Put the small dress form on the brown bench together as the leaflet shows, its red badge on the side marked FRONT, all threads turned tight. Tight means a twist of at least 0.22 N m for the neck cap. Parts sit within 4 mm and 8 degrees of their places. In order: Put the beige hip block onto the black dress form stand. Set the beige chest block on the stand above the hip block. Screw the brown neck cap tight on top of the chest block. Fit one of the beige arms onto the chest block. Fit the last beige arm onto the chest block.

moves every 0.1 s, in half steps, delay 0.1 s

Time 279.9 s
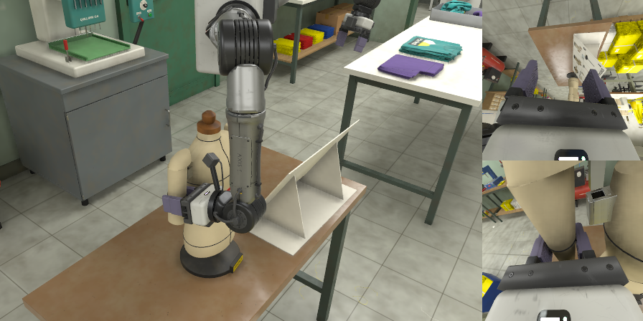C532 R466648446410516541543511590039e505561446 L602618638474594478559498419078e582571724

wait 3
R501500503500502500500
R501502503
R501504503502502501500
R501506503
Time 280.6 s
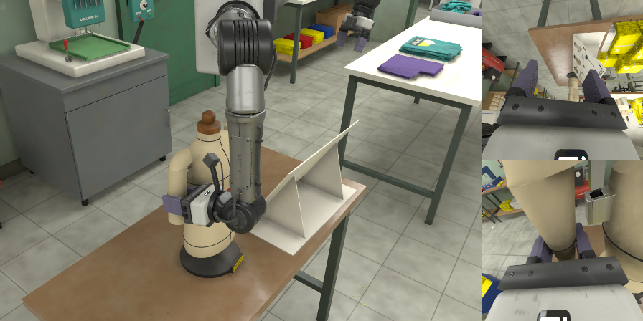C532 R466648446410516542544511589039e505561445 L602618638474594478559498419078e582571724

R499506502
R499506502e482506498
R499506502e478508497
R500508500e478510497
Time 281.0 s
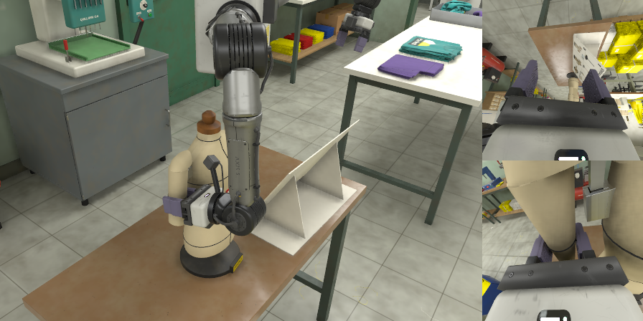C532 R466649446411515542544510589039e503563445 L602618638474594478559498419078e582571724

hold
hold
hold
R498500499
R498492499
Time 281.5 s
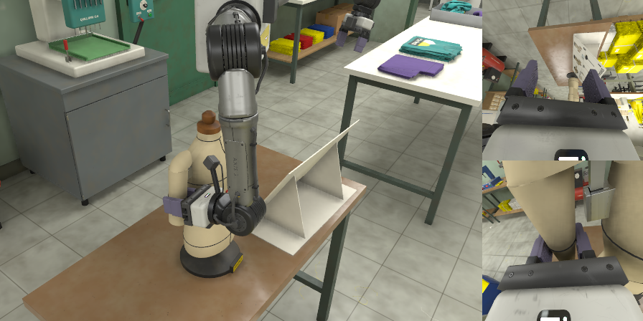C532 R466649446411515542544509589039e500563445 L602619638474594478559498419078e582571724

R498490499
R500492500
hold
hold
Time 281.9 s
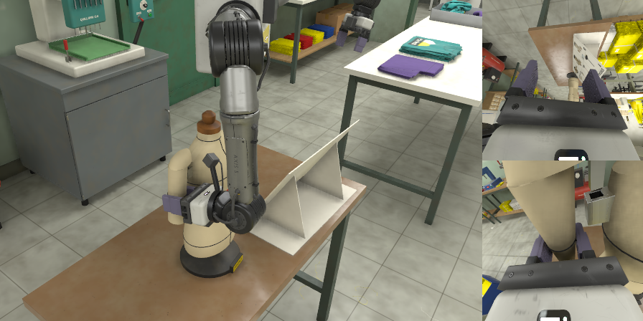C532 R466648446411515542544510589039e501561445 L602618638474594478559498419078e582571724

hold
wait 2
R500504500
R500506500
R500508500
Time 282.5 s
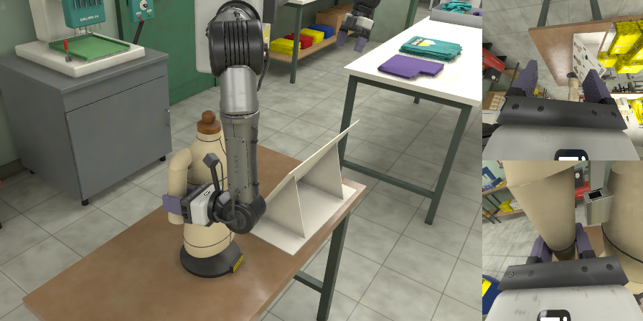C532 R466649446411515542544510589039e501562445 L602618638474594478559498419078e582571724

R500508500
R499508502
R500508500
hold
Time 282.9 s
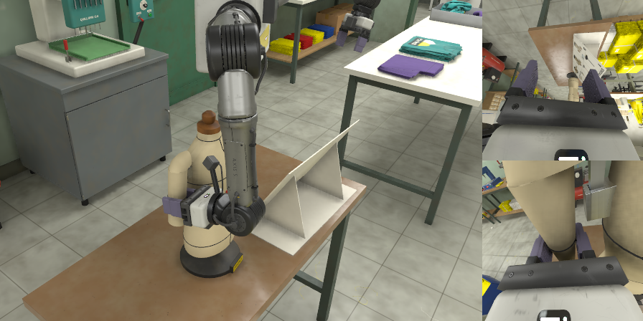C532 R466650446411515542544510589039e500564445 L602618638474594478559498419078e582571724

hold
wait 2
R500508500
R500516500
R500518500
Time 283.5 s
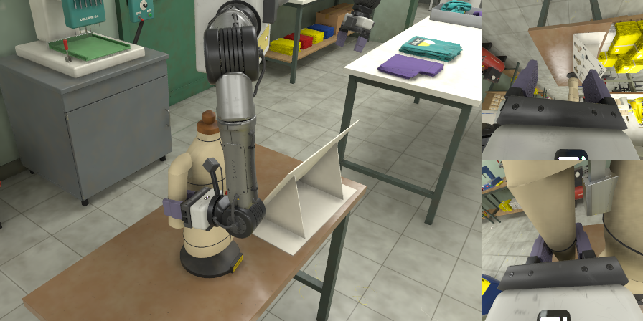C532 R466652446411515542544510589039e498566444 L602618638474594478559498419078e582571724

R500518500
R500512500
hold
R500500500
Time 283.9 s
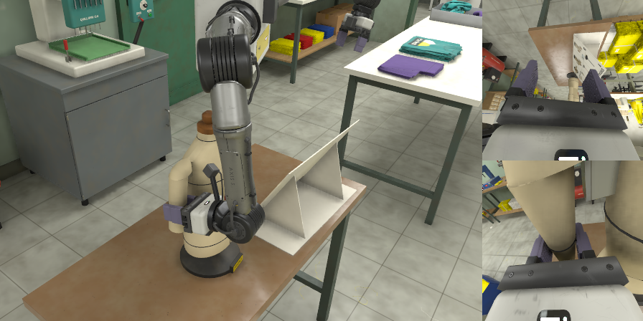C532 R466655446411515542544510589039e497568444 L602618638474594478559498419078e582571724

hold
hold
R500500500499500502515
hold
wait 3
